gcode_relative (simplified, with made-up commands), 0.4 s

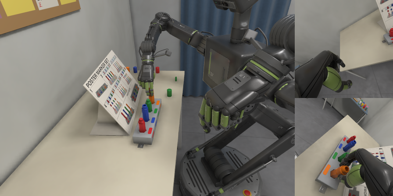R 395 -98 108, -1 0 -100, 38 93 0, 20, tips 14 29 124, 24 64 126, 7 65 125, -10 41 57, -22 41 52. L 340 430 300, 0 0 -100, -100 9 0, 27, tips 15 -17 125, 15 -75 125, 6 -44 74, -10 -41 66, -21 -39 59. Base. Camera 544 727 599, -13 -84 -53, -98 20 -8

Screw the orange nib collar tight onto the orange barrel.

T1 G91 G1 X-1.1 Y0.2 Z-0.9 A0.0 B0.0 C-27.7 S5.4
T1 M100 (ring) -0.9 1.4 -1.0
T1 M100 (little) -0.6 1.6 -1.6
T2 G91 G1 X0.0 Y0.4 Z-0.1
